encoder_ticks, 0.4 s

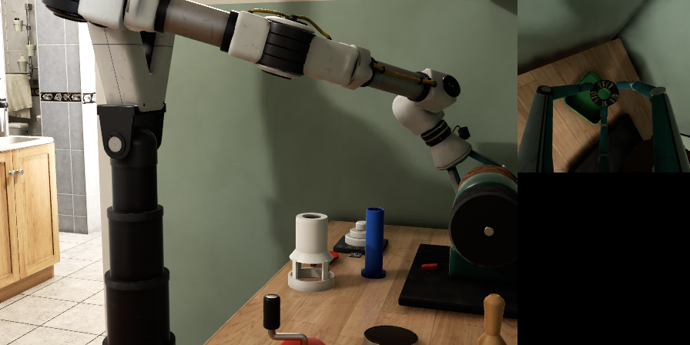R joints 73 -15 -94 33 -127 47 -63, 738 258 70, 58 18 -79, 52 -83 20, 50, tips 0 -30 198, 27 17 199, -28 17 199. Torso joints 495. Camera 770 -1193 384, -37 92 -16, 93 37 0
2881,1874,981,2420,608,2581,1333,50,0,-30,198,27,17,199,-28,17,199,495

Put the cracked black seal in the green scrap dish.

2871,1872,977,2409,602,2569,1334,35,0,3,187,-18,-9,178,17,-11,178,495
